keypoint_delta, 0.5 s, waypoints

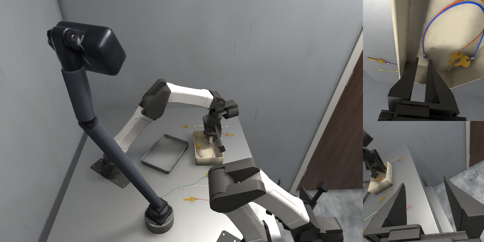R 373 676 520, 12 30 95, 95 24 -20, 75. L 143 780 851, -3 91 41, -100 1 -8, 20. Camera 810, 0 61 79, 100 -1 0

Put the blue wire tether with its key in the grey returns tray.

R500500500 L502507501
